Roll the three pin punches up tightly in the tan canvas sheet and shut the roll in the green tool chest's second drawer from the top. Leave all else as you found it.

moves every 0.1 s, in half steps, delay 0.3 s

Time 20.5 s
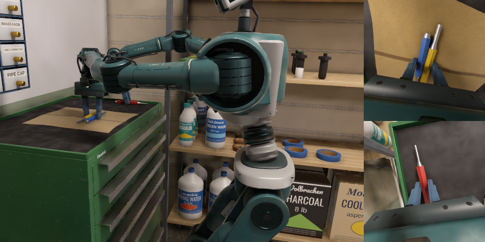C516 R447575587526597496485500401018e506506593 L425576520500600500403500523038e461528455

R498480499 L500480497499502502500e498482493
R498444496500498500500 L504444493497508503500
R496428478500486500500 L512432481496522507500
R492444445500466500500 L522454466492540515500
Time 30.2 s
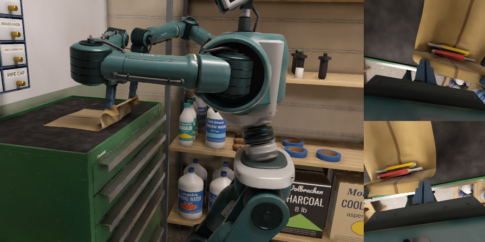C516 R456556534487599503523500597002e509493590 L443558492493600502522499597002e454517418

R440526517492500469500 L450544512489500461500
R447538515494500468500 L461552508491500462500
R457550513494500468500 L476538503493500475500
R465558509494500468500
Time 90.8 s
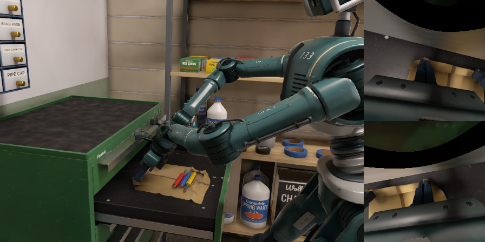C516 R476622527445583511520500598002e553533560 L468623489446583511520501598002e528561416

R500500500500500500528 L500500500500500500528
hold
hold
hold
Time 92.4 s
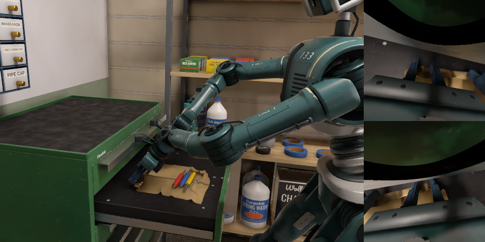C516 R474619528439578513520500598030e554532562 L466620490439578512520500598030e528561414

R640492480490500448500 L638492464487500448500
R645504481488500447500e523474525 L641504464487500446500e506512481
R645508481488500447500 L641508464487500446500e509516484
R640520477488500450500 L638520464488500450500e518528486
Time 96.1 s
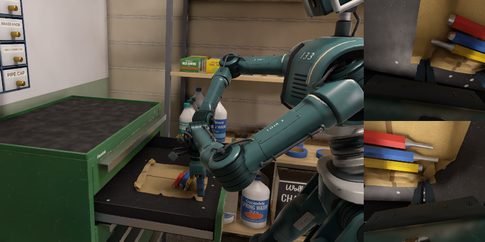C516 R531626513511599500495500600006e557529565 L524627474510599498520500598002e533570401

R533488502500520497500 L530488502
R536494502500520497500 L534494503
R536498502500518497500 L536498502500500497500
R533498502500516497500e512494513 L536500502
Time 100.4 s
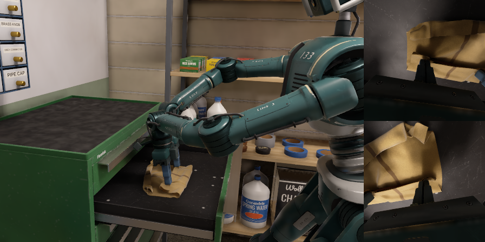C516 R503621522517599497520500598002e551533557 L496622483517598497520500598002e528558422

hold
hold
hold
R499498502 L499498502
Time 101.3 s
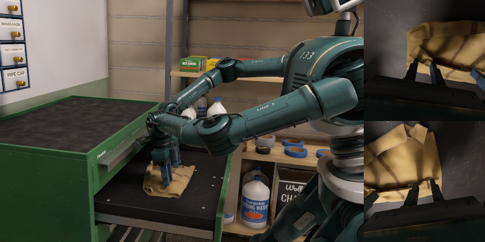C516 R502619522515599497520500598030e551531558 L495621483516599497520500598030e527558422

R457488515511500545500e511468521 L466490508510500543500
R464492516512500550500e516470525 L476494503512500550500
R471494517510500552500e517478526 L486494501513500552500
R477494517510500549500e522496530 L493494499513500552500e499512465
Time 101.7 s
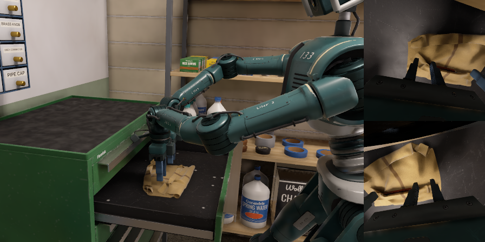C516 R495616524496600501520500598030e553526560 L488617484497600500520500598030e526557417

R481494513509500545500e525520530 L497498500511500545500
Re517520520 L499496502506502527500
R496500502502500510500
hold
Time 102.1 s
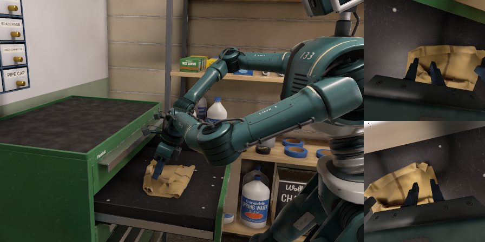C516 R489615527461592508520500598030e557525566 L485616484461592508520500598030e526560407

hold
R477506501502500507500 L479514500496500486500e501486520
R455514500504500514500 L460528503494500473500
R446520498502500515500 L459534504494500473500
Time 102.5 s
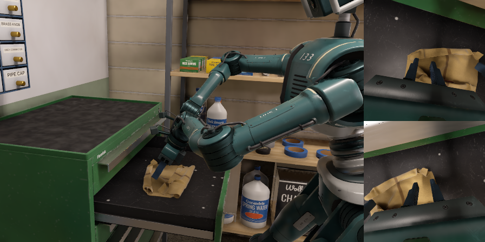C516 R488615528454588510520500598030e558526567 L485616484454588509521500598030e526561406

R456524499502500513500 L475538502496500480500
R472524499502500510500 L486534501498500487500
R486528501 L494534500499500492500
R494530500 L499522502
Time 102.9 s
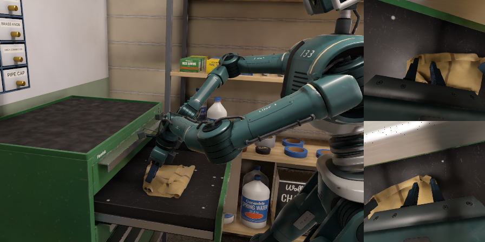C516 R480618528447584511520500598030e555531562 L478621485468595506521501598030e527558415

R497528500
R500518500
R500508500
hold
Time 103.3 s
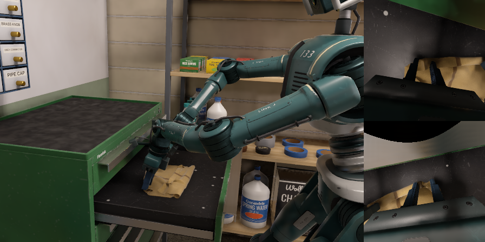C516 R477623528444582512520500598030e554536560 L477627485473596506521500598030e528559418

hold
R500504500498500499490 L498502499500500500490
R500504500498500499490 L498502499500500500490
R500504500500500500490 L498502499500500500490
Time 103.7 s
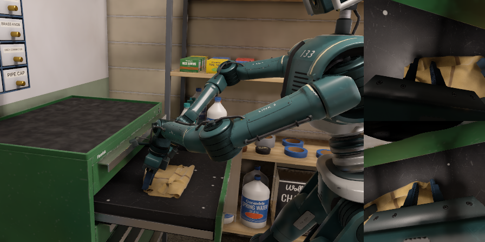C516 R477625528444582512520500598030e554536560 L477627485473596506521500598030e528560418

R502504501500500500490 L500502500500500500490
R503504500498500499490 L500502500500500500491
R502504501498500499494 L500502500500498500495
R500504503500500500495 L500504497500498500495
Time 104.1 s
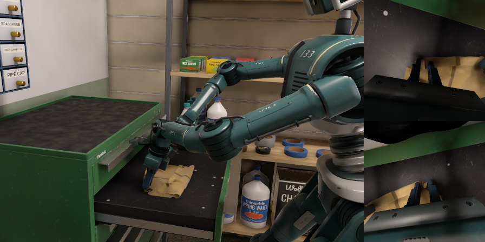C516 R477625528443582512520500598012e554536560 L477627485473596506521500598010e528559418

R500504503501500498495 L500504497
hold
hold
hold
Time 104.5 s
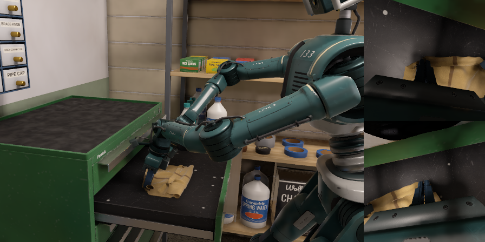C516 R477624528443582511520500598004e554536560 L477626485473596506520500598002e528560418

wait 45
R510482501500500494500 L508484497498500496500
R520462499498500487500 L518464495497500492500
R528450498497500482500 L528454493496500489500
R534450498497500479500 L535456491495500488500
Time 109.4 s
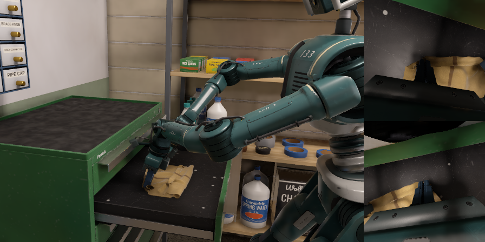C516 R477623527445583511520500598002e554535560 L478626485474596506520500598002e528559417

R541454496496502478500 L539462489495500485500
R545458494496502475500 L538466491496500486500e491486486
R548460494495500472500 L524478494497500492500
R546462493495500472500
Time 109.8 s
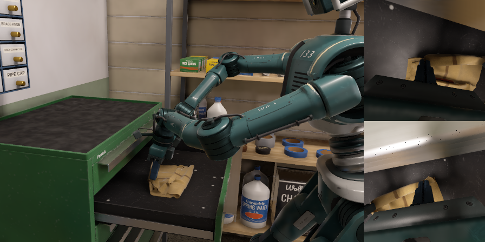C516 R484613526457590508520500598002e555525564 L485616484482598504520500598002e526557414

R530476497497500482500 L501500498
hold
hold
hold
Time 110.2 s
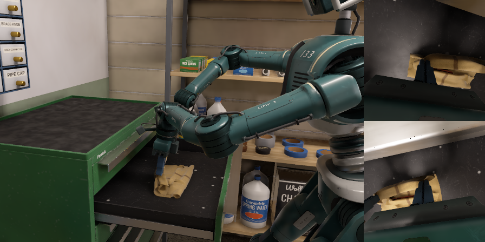C516 R493606524472596505520500598002e557520566 L488613483486599503520500598002e525556413

R502500501
hold
hold
hold
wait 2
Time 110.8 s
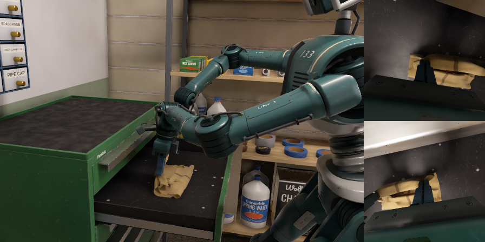C516 R493606524473596505520500598002e557520566 L488613483486599503520500598002e525556413

R524488497499500492500 L517486496498500496500
R548476491496500483500 L532472494498500493500
R562472488494500479500 L540468490498500490500
R564478487496502478500 L545476489496500489500
R566488486497500479500e509484508 L547486488496500489500
R566498486496500480500 L552494490498500487500
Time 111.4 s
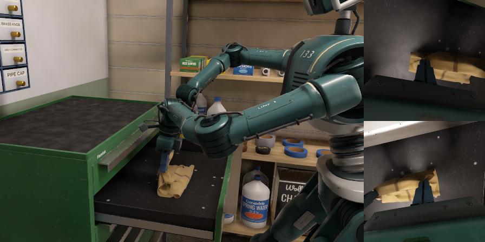C516 R501603523482598503520501598002e559517569 L494609482490600502520500598002e525555411

R567508484496500480500 L553502488498500487500
R566514486497500482500 L553508488495500488500
R566518486496500483500 L552510487495500488500
R562518488498500485500 L549510490498500487500
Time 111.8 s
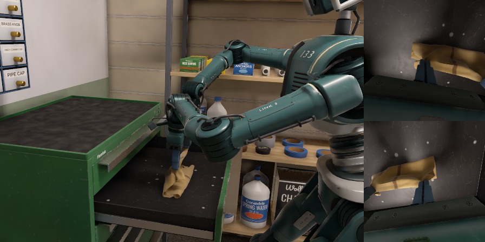C516 R515602520496600500520500598002e561516571 L504607480499600501520499598002e525557408

R539512492498500490500 L529506494498500493500
L511502496
hold
L500500500
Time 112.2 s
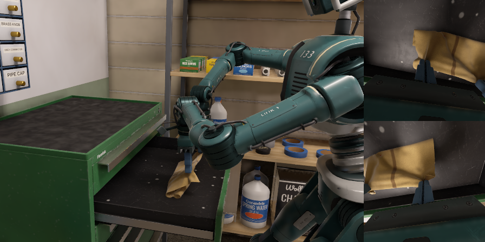C516 R527605517506600499520500598002e563518572 L514609478506600499520500598002e527560406

hold
R503502500501500498500 L503502500
R513518498501500496500 L511514496500500497500
R525534496498500493500 L521528494498500493500e504508495
R529542494498500493500 L524534494497500492500
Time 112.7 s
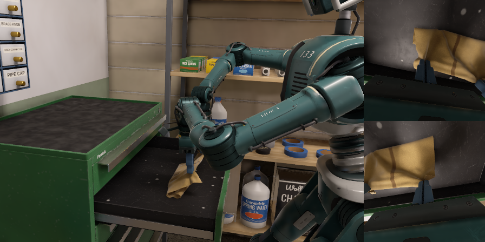C516 R527605517507600499520500598002e563518572 L514609478506600498520500598002e527560406

R525540496498500493500 L521534494498500493500
R520540496498500493500e492516493 L518534495498500493500
R514538496498500493500 L512532495498500493500
R513536498498500493500 L510532498498500493500
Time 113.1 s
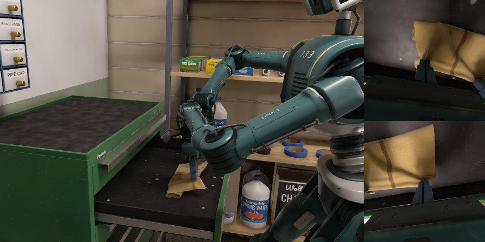C516 R532613516512599498520500598002e562522572 L518615477512599497520500598002e528563406

R511534499500500494500 L508528499500500494500
R506522500 L506518500
hold
R500500500
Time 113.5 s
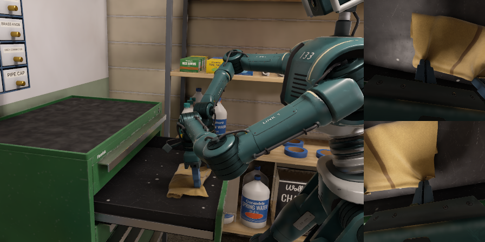C516 R535621516516599496521500598002e560527570 L521622477516599496520500598002e530566406

hold
hold
R500500500498500499528 L500500500498500499528
hold
L500500500
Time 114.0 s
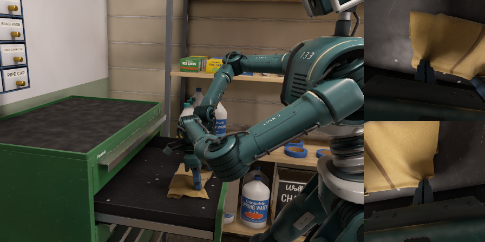C516 R535622516517599497520500598002e560527570 L521623477517599497520500598002e530566406

R500500500
hold
hold
hold
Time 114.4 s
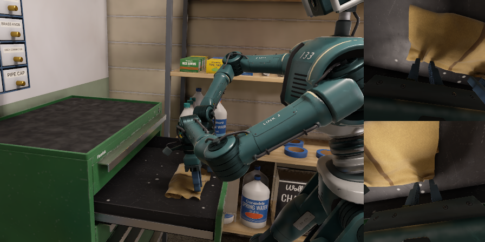C516 R535622516517598496520500598030e560527570 L521623477517598496520500598030e530566407

hold
R500496500502500501500 L500496500502500501500
R500472500502500507500 L500474497502500507500
R499448502504500511500 L500448494504500511500
R495434503504500514500 L498434493504500514500
R492438503502500513500 L494438492502500513500
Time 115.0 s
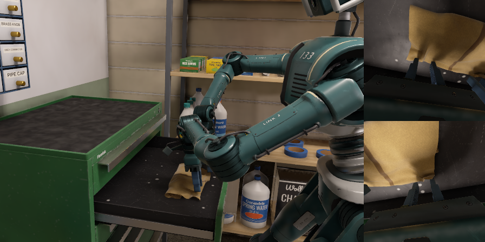C516 R535620516515599497520500598030e561526570 L521621476515599497520500598030e530566405

R493460502502500507500 L495462496
L497486497500500503500
hold
hold
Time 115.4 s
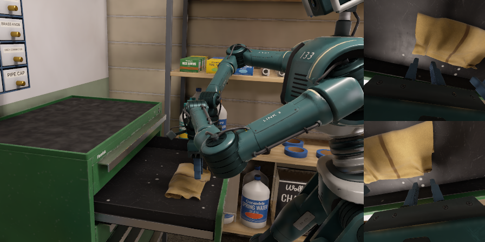C516 R534608516507600499520500598030e564519574 L520609475507600498520500598030e528562402

R500500500500500500540 L492494488501508508528e496486486
R498500499500504500540 L481486476500516518500
R485500492502524501540 L475482468500520524500
R474502485502548501540 L477484466500520524500
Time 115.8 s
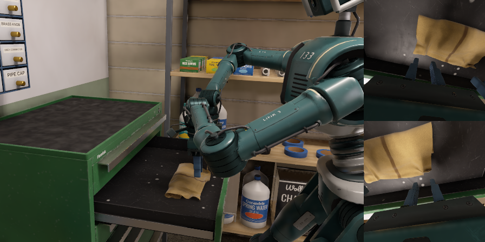C516 R534608516507600499520500598030e564518574 L520609474504600498522501598030e527561401

R466500481503560503534 L475484468501520523500
R465500482503560503500 L477484469501520523500
R465498482502560504500e479498476 L477482469500520524500
R466500481502562504500 L477482469500520524500
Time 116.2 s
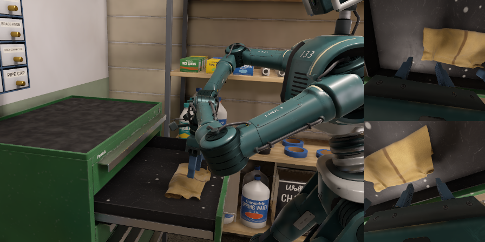C516 R529608514506600498547499588066e561519571 L515605467487599499536505593058e526557393

R465500482503562503500 L478482470501520523500
R465500482503560503500 L478482470501518523500
R466502481503560503500 L478482470500518524500
R466504481503560503500 L478482470500520524500
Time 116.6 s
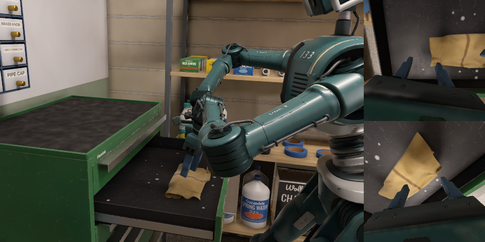C516 R522608510503600498581499559082e557519566 L510601460470595503548512587058e527554384

R466510478503560503500 L477482469500520524500
R466516475502562501500 L477482469501520523500
R466524472502562501500 L478480470501520523500
R467530474502556501500 L481482473500518521500
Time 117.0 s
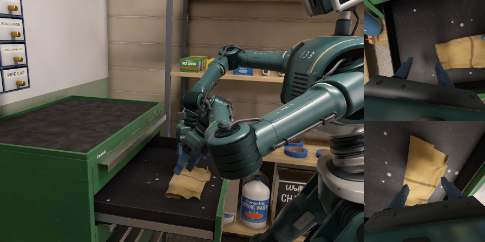C516 R515609506501600500598499518082e553521560 L505597454454588508556522580058e529550375

R479522481499536502500e486512474 L488488484499510513500
R492508493499514502500 L494496495500504506500
hold
hold
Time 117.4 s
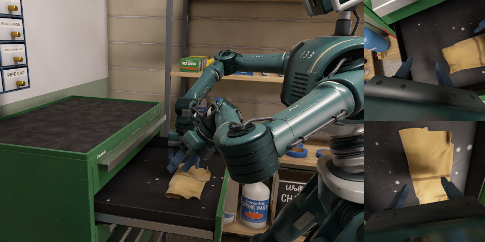C516 R508614500501600500598499480082e549526553 L502594448444581514562530572058e533547366

R495524503500502500495
R492546506500506500500
R496550505
R499540502
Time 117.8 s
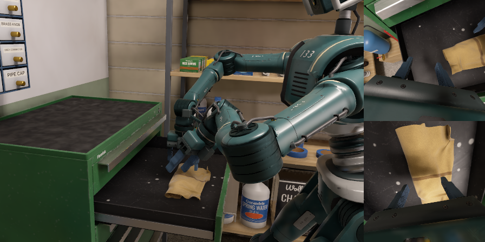C516 R508615501500600500598500479077e548526553 L502594448443581515562530572058e533547366

R501536498
R501534498
R500522500
hold
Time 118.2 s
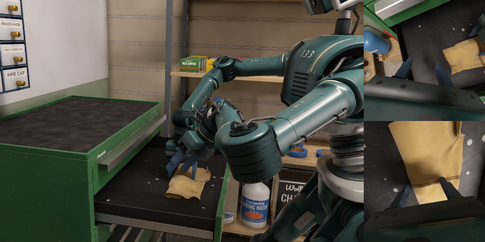C516 R507625501500600500597500477077e548532550 L502594448443581515562530572058e533547366

hold
hold
R503506500502502501460 L500500500
R504504501502502501460
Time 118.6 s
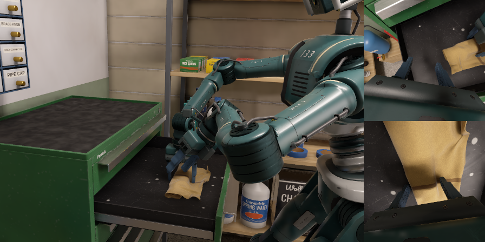C516 R507626501501600500597499477077e548533550 L502594449443581515562530572058e533547366

R504504501500500503460
R504504501500500503490
R506504500502500501490
R506506500500500500490
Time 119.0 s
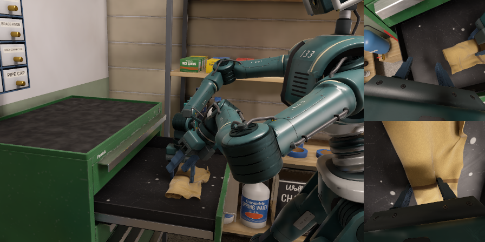C516 R508626501500600500597500476056e548533550 L502594448443581515562530572058e533547366

R506506500500500500490
hold
hold
R504482501
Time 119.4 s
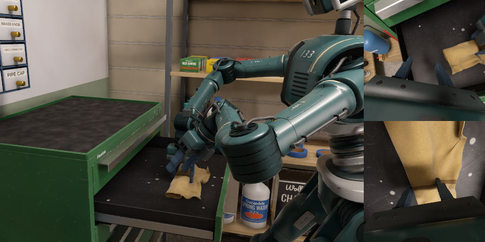C516 R508626501499600500597501476055e548533551 L502594448443581515562530572058e533547366

R504458501
R500440500500500500490
R498434499500500500490
R501440498500500500490
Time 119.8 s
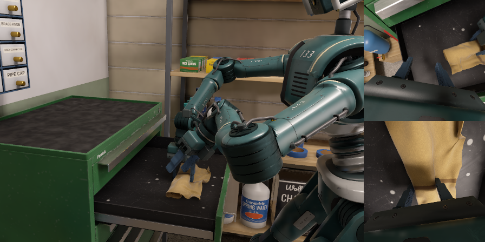C516 R509623501500600500597500476052e548531552 L502594449443581515562530572058e533547366

R508458497
R524482494
R535504491
R540522490e503502505
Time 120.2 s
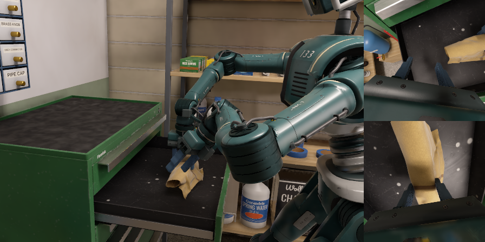C516 R509612501500600500597500476052e549524554 L502594449443581515562530572058e533547366

R543534490e502512501
R538538491e502518501
R534540492498500499500e500520497
R524534494
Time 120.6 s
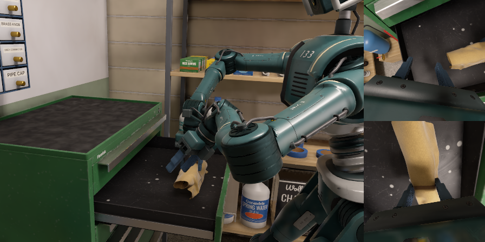C516 R517616499500600500597501476052e550525555 L502594449443581515562530572058e533547366

R517528496
R508520497
R504510498
R503504500
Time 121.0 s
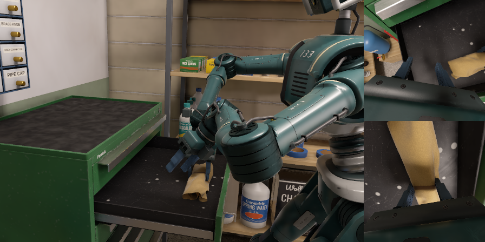C516 R523624498500600500597500476052e550529555 L502594448443581515562530572058e533547366

hold
hold
R499500502
R493498502
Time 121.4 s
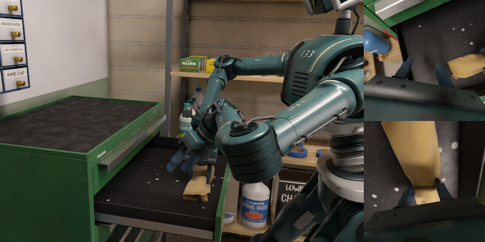C516 R523625498499600500597501476052e550530554 L502594448443581515562530572058e533547366

R479498506
R464500508
R453500512
R448500513
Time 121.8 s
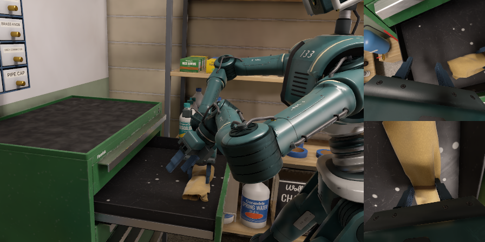C516 R521625498500600500597500476052e550530554 L502594448443581515562530572058e533547366

R447500512
R447500512
R450500512
R454502513
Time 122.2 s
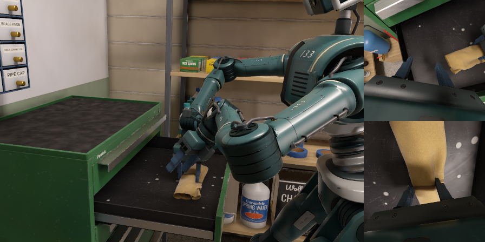C516 R511625501500600500597500476052e549532552 L502594449443581515562530572058e533547366

R464502508
R476502506
R487502502
hold
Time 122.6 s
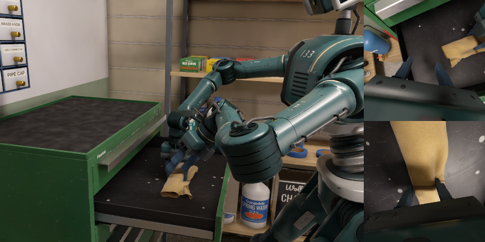C516 R501625502500600500597500476052e547534548 L502594449443581515562530572058e533547366

hold
hold
R499480502
R499456502
R498440499500500500500
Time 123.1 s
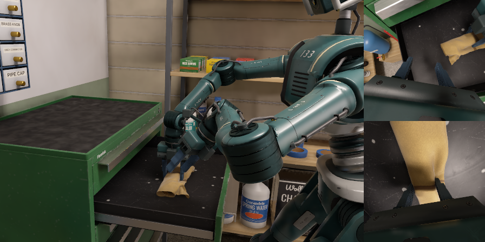C516 R500625503500600500597500476052e547534548 L502594449443581515562530572058e533547366

R505440497
R511450496
R517464496
R531488492e505484512
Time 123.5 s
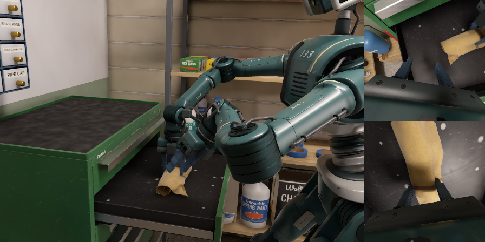C516 R500617503500600500597500476052e547528550 L502594449443581515562530572058e533547366

R542506489e505490510 Le497494500
R549520490e505502510
R549522490e506504511
R549530490e505510507
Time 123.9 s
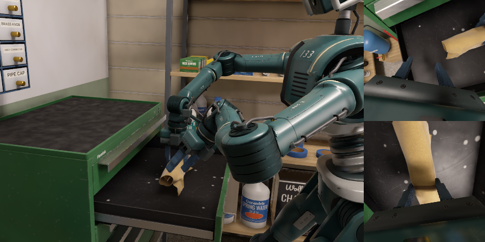C516 R505612502500600500597500476052e548525553 L502594449443581515562530572058e533547366

R546528487e502512501
R545528489e502512501
R539524492e502510501
R531520492
